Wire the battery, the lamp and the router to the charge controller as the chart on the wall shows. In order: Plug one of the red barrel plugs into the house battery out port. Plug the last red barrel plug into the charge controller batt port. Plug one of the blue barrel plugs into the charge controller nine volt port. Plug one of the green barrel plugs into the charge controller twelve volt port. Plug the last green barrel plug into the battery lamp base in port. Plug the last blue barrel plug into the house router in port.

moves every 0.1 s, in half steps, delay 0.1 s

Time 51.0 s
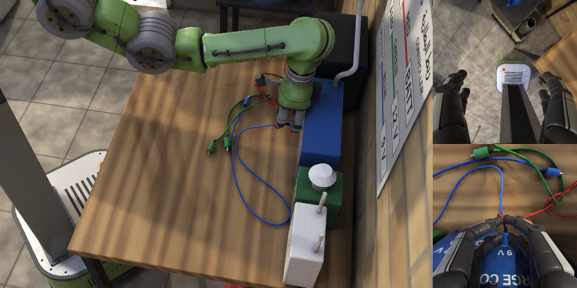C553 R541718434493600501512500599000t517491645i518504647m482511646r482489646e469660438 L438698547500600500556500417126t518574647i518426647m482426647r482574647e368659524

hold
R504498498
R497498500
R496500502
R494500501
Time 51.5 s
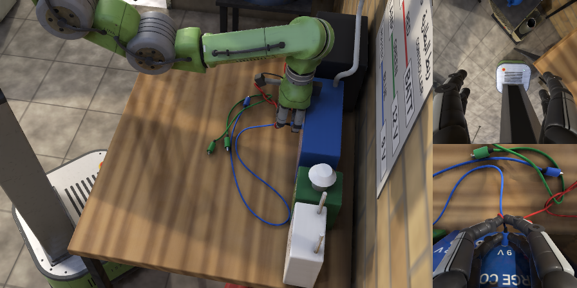C553 R541717434493600501512500599000t517491645i518504647m482511646r482489646e469661438 L438698547500600500556500417126t518574647i518426647m482426647r482574647e368659524

hold
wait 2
R497498500t501522488i500467476m500467480r500533480
R499498502t501508495i500485489m500483491r500517491
R500498500t501492500i500509498m500504499r500496499
Rt501486502i500518500m500512501r500488501
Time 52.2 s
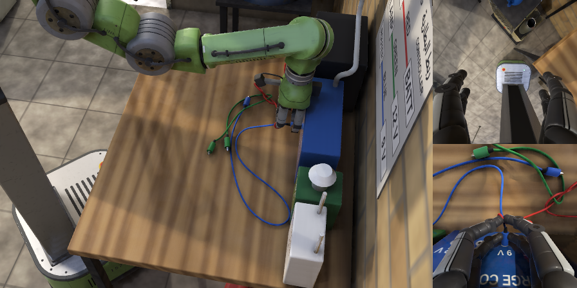C553 R541718434493600501512500599000t517491645i518505647m482511646r482489646e468661439 L438698547500600500556500417126t518574647i518426647m482426647r482574647e368658524

Rt502484503i500520501m500513501r500487501
R499494502t501486502i500519501m500511501r500489501
R494484501t500496500i500510500m500504500r500496500
R489472502500502500500t500501500i500501500
R479460504501510498500i500497500m500499500r500501500
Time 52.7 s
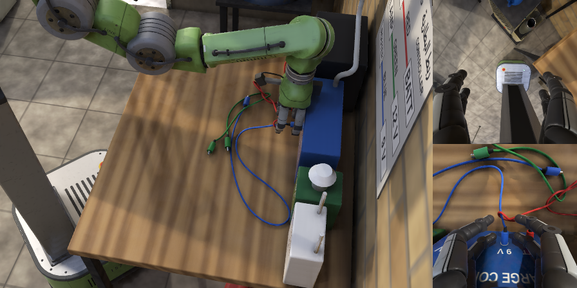C553 R541716434493600501512500599036t519474647i518526646m482524646r482476647e468661439 L438698547500600500556500417126t518574647i518426647m482426647r482574647e368658524

R471454505500518497500t500502500
R467464507498520499500
R468478506500516500500
R475490503
R484494501
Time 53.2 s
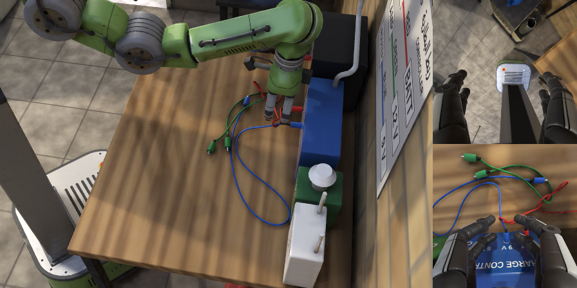C553 R534708436495600501525500597031t518477647i518524646m482524646r482477646e462661439 L438698547500600500556500417126t518574647i518426647m482426647r482574647e368658524

R493498500
hold
hold
hold
R486496502500512500500
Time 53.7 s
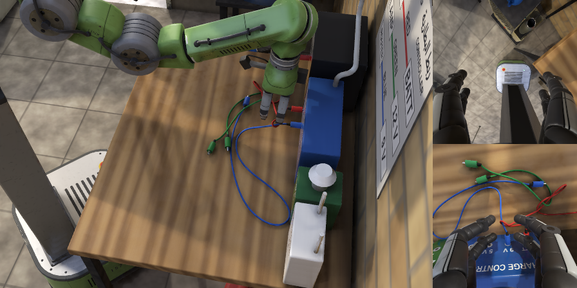C553 R533708436495600502525500597031t518477647i518524646m482523646r482477646e461662439 L438698547500600500556500417126t518574647i518426647m482426647r482574647e368658524

R476498502500526500500
R463498502500542500500
R453500502500554500500
R446500502500564500500
R442500501500570500500
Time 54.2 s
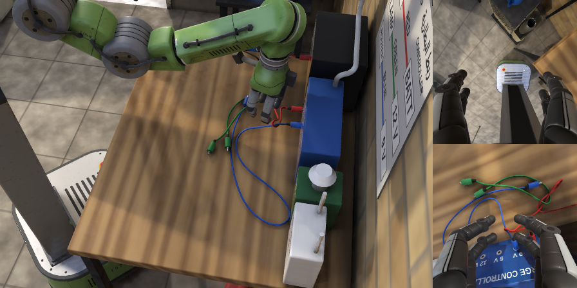C553 R526707436496600503551500586031t518477647i518524646m482523646r482477646e454665439 L438698547500600500556500417126t518574647i518426647m482426647r482574647e368658524

R440500500500574500500
R441502498499574502500
R444502498500574503500
R444504495502574501500
R445508493500574500500
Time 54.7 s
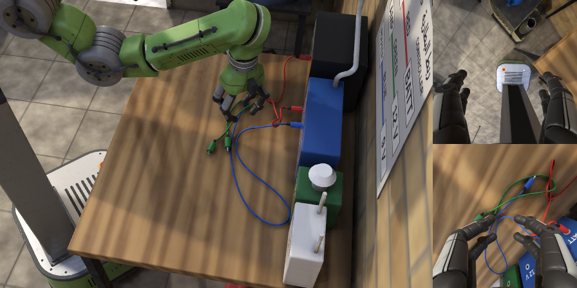C553 R512708436498600505593500538031t518477647i518524646m482523646r482477646e440670440 L438698547500600500556500417126t518574647i518426647m482426647r482574647e368658524

R447514490499572502500
R455520486499566502500
R465524486502556501500
R478524486502544501500
R488522489500532500500
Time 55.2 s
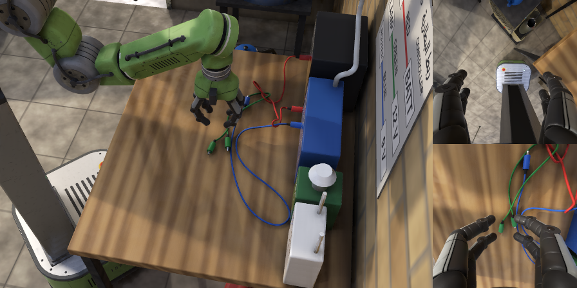C553 R500712433501600505598500478031t518477647i518524646m482523646r482477646e428677440 L438698547500600500556500417126t518574647i518426647m482426647r482574647e368658524

R494520491499518502500
R496514495
R497508498500500500500
hold
hold
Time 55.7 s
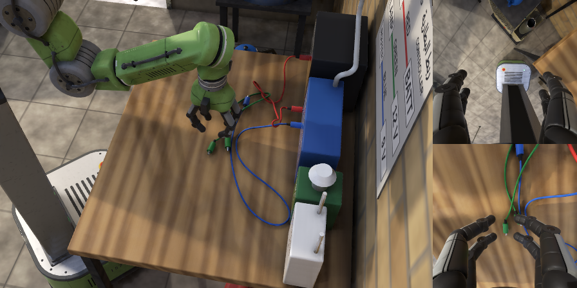C553 R499716431501600505593501463031t518477647i518524646m482523646r482477646e426679440 L438698547500600500556500417126t518574647i518426647m482426647r482574647e368659524

hold
R498508499500502500500t500504500i500496500m500496500r500504500
R498520496501506498500
R500530497502510497500t500501500i500499500m500499500r500501500
R500534497504510498500t500506498i500492498m500492498r500508498
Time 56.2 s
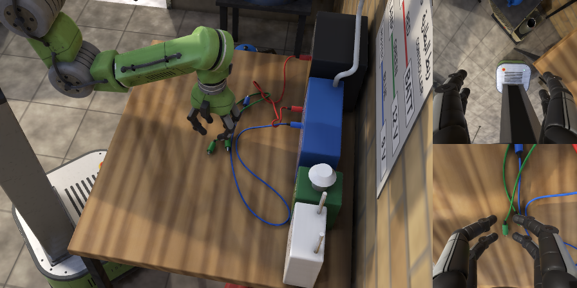C553 R499719431502600505592500461025t518480647i518521646m482521646r482480646e425680441 L438698547500600500556500417126t518574647i518426647m482426647r482574647e368659524

R500532497504510498500t500501500i500499500m500499500r500501500
R498528496502510497500t500505499i500495499m500494499r500506499
R498524499t500498501i500502501m500502501r500498501
R497520500501504498500
R497514500
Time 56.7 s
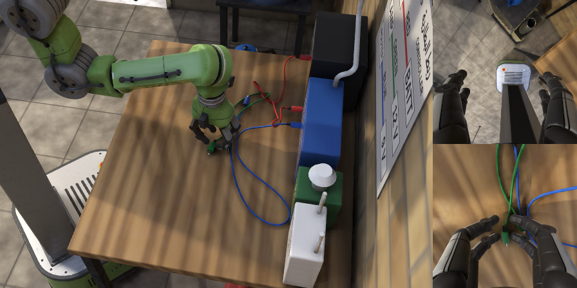C553 R499727431504600507589500454018t518483646i518517646m482517646r482483646e423681441 L438698547500600500556500417126t518574647i518426647m482426647r482574647e368659524

hold
R498504499i500504502
Rt500503500i500501502m500498501r500502501
Rt500505500i500498501m500496500r500504500
Rt500505500i500497501
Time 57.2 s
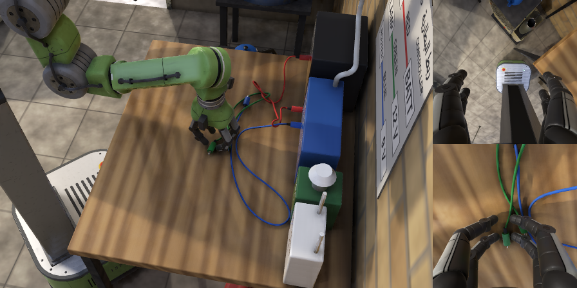C553 R499728431505600508589499454018t518482647i518516646m482518647r482482647e422681441 L438698547500600500556500417126t518574647i518426647m482426647r482574647e368659524

R498506499t500505500i500496500m500494500r500505500
Rt500505500i500495500r500505500
Rt500505500i500495500m500495500
Rt500505500i500495500m500495500r500505500
Rt500505500i500495500m500499500r500501500
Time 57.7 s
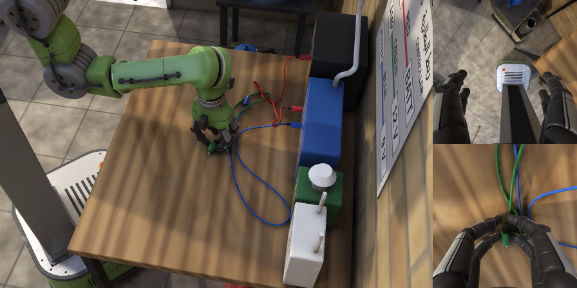C553 R499728431505600507589499454004t518490647i518510647m482514647r482486647e423681441 L438698547500600500556500417126t518574647i518426647m482426647r482574647e368659524

Rt500505500i500495500r500500499
Rt500505500i500495500r500500499
Rt500506500i500494500
Ri500493499r500499500
Rt500505498i500494497m500496499r500503499
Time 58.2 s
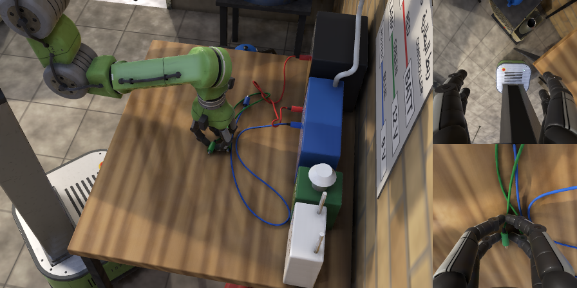C553 R499728431505600507589499454000t518495648i518507648m482513646r482486646e422681441 L438698547500600500556500417126t518574647i518426647m482426647r482574647e368659524

R497502500t500513493i500483491m500485494r500514495
R497498500t500520488i500472483m500474487r500525488
R497488500t500525485i500464478m500468482r500532483
R497478500t500524485i500465477
R497468500
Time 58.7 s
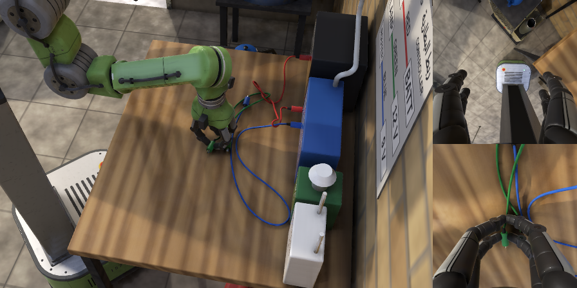C553 R499727431504600508589500454000t518497647i518507647m482511646r482488646e423681441 L438698547500600500556500417126t518574647i518426647m482426647r482574647e368659524

R497464500
R497466500
R497474500
R500484500
R500492500
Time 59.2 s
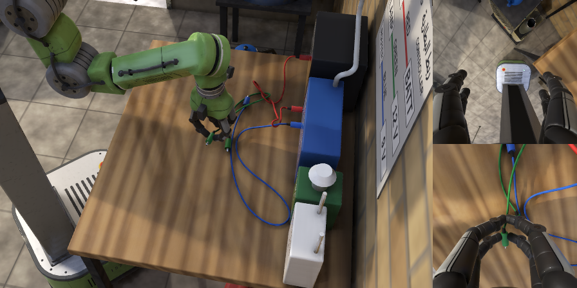C553 R499719431505600508589500454000t518497647i518507647m482511646r482488646e424680441 L438698547500600500556500417126t518574647i518426647m482426647r482574647e368658524

R498496499
hold
hold
hold
hold
R501490498500488500500t500527482i500460472m500465477r500535478
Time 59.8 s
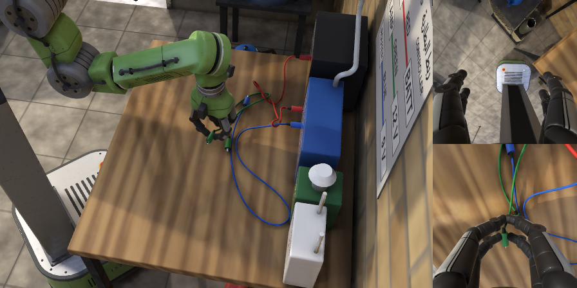C553 R499719431504600508589500454000t518497647i518507647m482511646r482488646e425680441 L438698547500600500556500417126t518574647i518426647m482426647r482574647e368658524

R506480495500476500500t500528481i500459471m500464476r500536477
R513470492500462500500r500537477
R518464489500450500500
R525462484500440500500
R531462479503434500500
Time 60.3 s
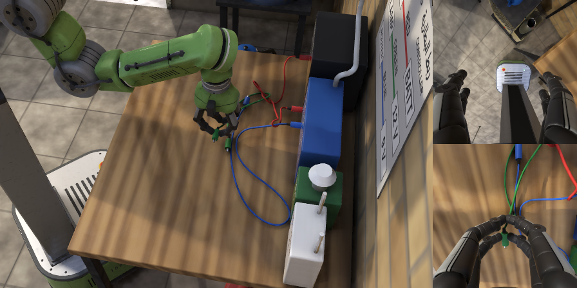C553 R502713429502600509597500477000t518498647i518507647m482511646r482488646e430678439 L438698547500600500556500417126t518574647i518426647m482426647r482574647e368659524

R536468472503430500500
R539476472500430500500
R543486470500430500500
R544494468500430500500
R545504467500430500500
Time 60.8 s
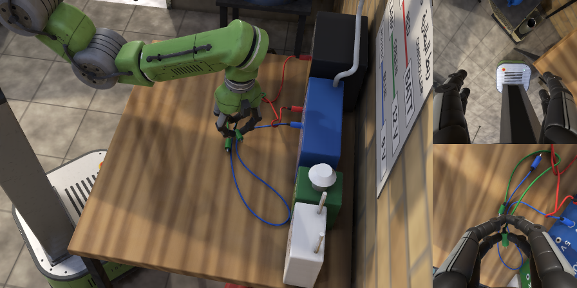C553 R511707423496599509593501537000t518498647i518507647m482511646r482488646e443668436 L438698547500600500556500417126t518574647i518426647m482426647r482574647e368659524

R546512469501430498500
R546520472501430498500
R544526475500432500500
R537528481500440500500
R529526485498450499500
